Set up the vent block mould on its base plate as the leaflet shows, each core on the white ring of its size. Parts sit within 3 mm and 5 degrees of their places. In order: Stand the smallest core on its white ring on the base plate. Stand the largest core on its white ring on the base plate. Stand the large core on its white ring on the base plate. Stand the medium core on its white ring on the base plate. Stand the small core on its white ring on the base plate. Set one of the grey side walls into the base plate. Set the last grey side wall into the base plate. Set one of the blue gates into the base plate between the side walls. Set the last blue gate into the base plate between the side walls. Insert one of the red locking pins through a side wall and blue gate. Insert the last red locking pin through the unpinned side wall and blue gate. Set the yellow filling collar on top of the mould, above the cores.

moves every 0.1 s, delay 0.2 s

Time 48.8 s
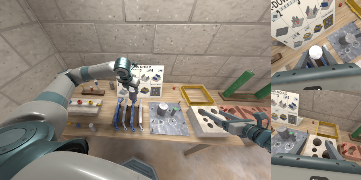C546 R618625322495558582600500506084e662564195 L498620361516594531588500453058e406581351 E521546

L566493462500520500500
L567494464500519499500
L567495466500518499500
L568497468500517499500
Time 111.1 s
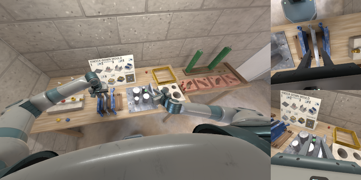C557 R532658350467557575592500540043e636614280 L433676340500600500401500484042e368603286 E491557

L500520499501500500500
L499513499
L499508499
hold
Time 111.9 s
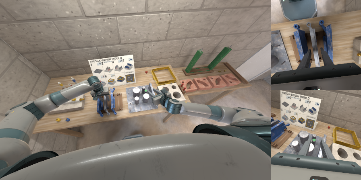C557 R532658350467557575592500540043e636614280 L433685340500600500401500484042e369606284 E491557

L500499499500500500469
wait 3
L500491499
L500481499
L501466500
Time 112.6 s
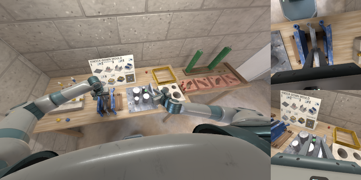C557 R532658350467557575592500540043e636614280 L433685340500600500401500484019e369606284 E491557

L502452500
R501499498 L507438501
L513432502500501500500
L518438504500504500500
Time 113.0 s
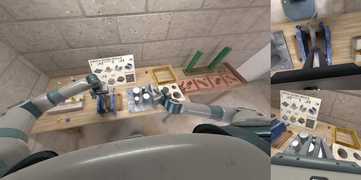C557 R532658350467557575592500540043e636614279 L433680340500600500401500484019e368604285 E491557

L521451505500509500500
L520467505500515500500
L518477504500521500500
L516484503500524500500
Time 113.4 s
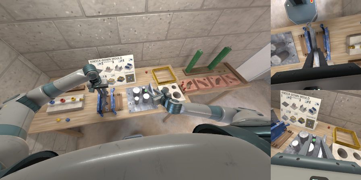C557 R532658350467557575592500540043e636614280 L437660341500600500401500487019e369598291 E491557

L514488502500525500500e508489515
L513490502501525500500e508490514
L513492503501525500500e508491513
L513493502501526500500e508493512
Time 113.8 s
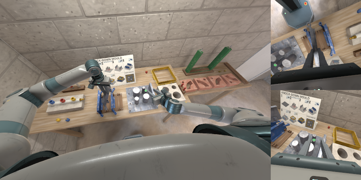C557 R532658350467557575592500540043e636614279 L442655342500600500400500507019e372595296 E491557

L513494503500526500500e508493512
L512495502500526500500e508492512
L512495502500525500500
L511495502500525500500
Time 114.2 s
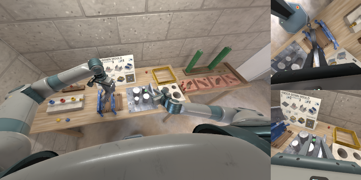C557 R532658350467557575592500540043e636614279 L447653344500600500407500538019e374592300 E491557

L511496501500525500500
L511496501500526500500
L511496502501526500500
L511496502501526500500
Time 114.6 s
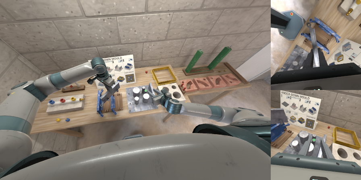C557 R532658350467557575592500540043e636614279 L450653345500600499422501562019e376591303 E491557

L510497501501525500500
L510496501500525500500
L510496501500525500500
L510496502500526500500
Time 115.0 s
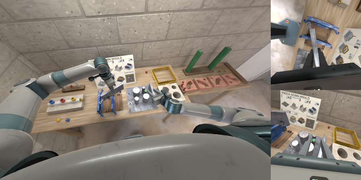C557 R532658350467557575592500540043e636614279 L454653345500600500442500582019e378589306 E491557

L510496502500526500500
L510496502501526500500
L510496501501525500500
L510496501501525500500
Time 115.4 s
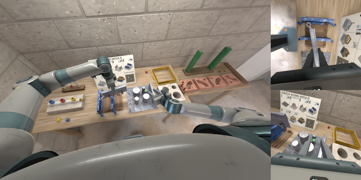C557 R532658350467557575592500540043e636614279 L457653346500600499467501594019e381588308 E491557

L510496501500526500500
L510497501500526500500
L510497501500526500500
L510497502501525500500
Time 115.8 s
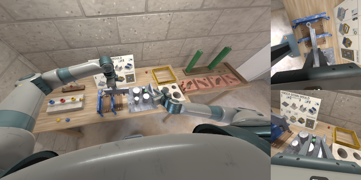C557 R532658350467557575592500540043e636614279 L460653347500600500495500600019e383586311 E491557

L510496502501525500500
L510496502501525500500
L510497501500526500500e509491509
L510497501500526500500e510492509
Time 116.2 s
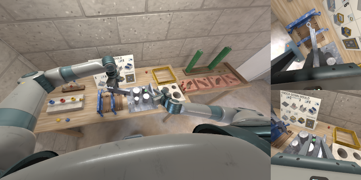C557 R532658350467557575592500540043e636614279 L463653348500600500520500598019e386585313 E491557

L510498501500526500500e510492509
L510498502501526500500e510494508
L511498502501525500500e510494508
L511498502501525500500e511494508
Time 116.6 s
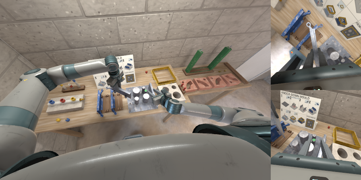C557 R532658350467557575592500540043e636614279 L467653349500600499549501587019e389582316 E491557

L511498502500525500500
L511499502500526500500
L512499502500526500500
L513500502501526500500
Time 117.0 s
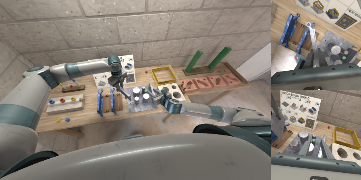C557 R532658350467557575592500540043e636614279 L470654350500600500569500572019e392581318 E491557

L513500502501526500500
L514501502501525499500
L515503503500525499500
L518507503500523499500
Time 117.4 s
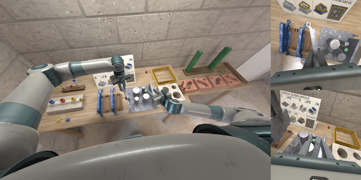C557 R532658350467557575592500540043e636614279 L474655351499600500588501547019e396580320 E491557

L520513504500519500500
L523525505500513500500
L524536505
L518538504
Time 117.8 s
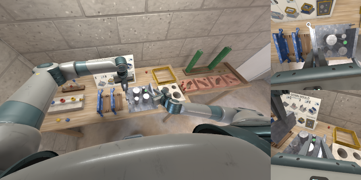C557 R532658350467557575592500540043e636614279 L480658352500600500597500523019e401580322 E491557

L510533502
L504521500
L500511499
hold
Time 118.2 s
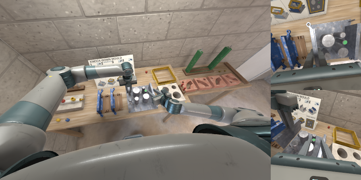C557 R531659350467557575592500540043e636614279 L486669354500600500599500517019e408587322 E491557

hold
hold
hold
L499497499
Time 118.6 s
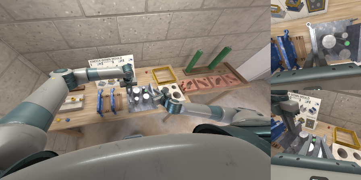C557 R531658350467557575592500540043e636614279 L486674354500600500599500517019e409589322 E491557

L499498499500500498500
L499499499
L499501499
L499502499
L499504499
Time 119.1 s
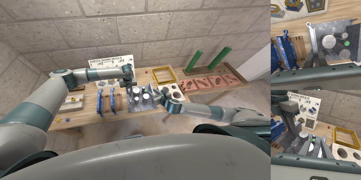C557 R531658350467557575592500540043e636614279 L486674354501600500599499517019e409589322 E491557

L499504498
L499504498
L500504498
L500505499
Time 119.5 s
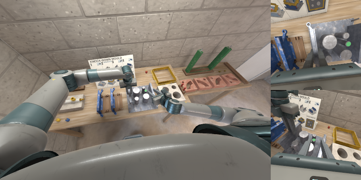C557 R531658350467557575592500540043e636614279 L486677354501600499599499517019e409591321 E491557

L500505499
L500504499
L499504499
L499504499
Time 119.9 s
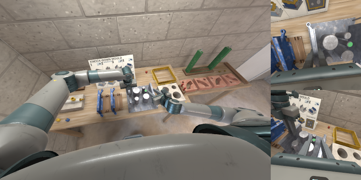C557 R532658350467557575592500540043e636614279 L486679354501600500599499517019e409592321 E491557

L499504499
L499504498
L500504498
L500504498
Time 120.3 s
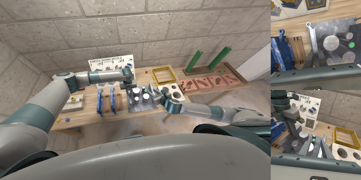C557 R532658350467557575592500540043e636614279 L486682354501600500599499517018e410593320 E491557

L500504499
L499504499
L499504499500500499500
L499504499
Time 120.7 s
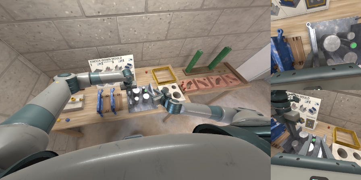C557 R532658350467557575592500540043e636614279 L486684354501600500599499517019e410595320 E491557

L499496499
hold
hold
hold
